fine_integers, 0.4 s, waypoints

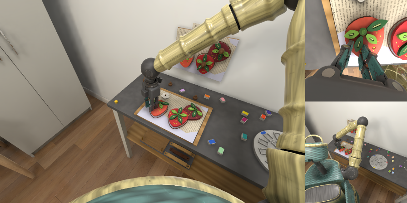R 641 -77 50, 0 -1 -100, -87 -49 0, 26. Base. Head -8 46. Camera 130 -12 612, 69 -10 -72, -14 -99 0
64070,-7655,5037,27068,-15839,41,2550,0,0,0,-1380,8022

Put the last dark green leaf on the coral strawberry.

64096,-7648,6557,27062,-15837,45,2529,3,0,3,-1385,8022
